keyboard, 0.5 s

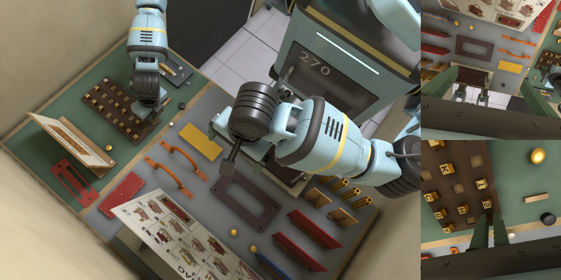R -102 1078 497, 0 100 -1, 64 1 77, 10. L 115 717 253, 0 100 0, -78 0 62, 110. Base. Camera 1115, 8 93 36, 100 -9 0

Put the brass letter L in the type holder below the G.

R> d20 r26 w58 i1 l1 x10
